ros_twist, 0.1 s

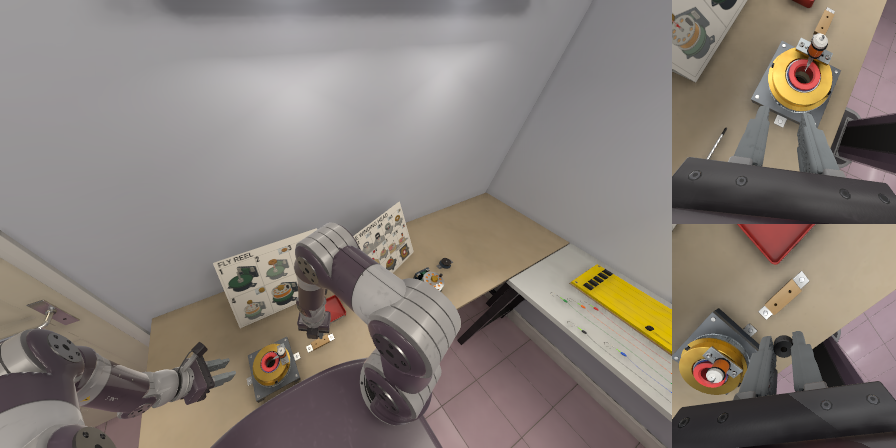R 307 -111 162, 1 -1 -100, -53 -85 1, 21. L 326 170 174, 15 -57 -81, -96 -27 1, 34. Base. Camera 16 -36 947, 65 -33 -69, -45 -89 0

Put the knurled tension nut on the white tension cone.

right_twist: {linear: {x: 0.031, y: 0.245, z: -0.001}, angular: {x: -0.02, y: 0.00, z: 1.09}}
right_gripper: {position: 0.000}
left_twist: {linear: {x: 0.001, y: 0.003, z: -0.001}, angular: {x: 0.00, y: 0.00, z: 0.00}}
left_gripper: {position: 0.034}
cmd_vel: {linear: {x: 0.000, y: 0.000}, angular: {z: 0.00}}
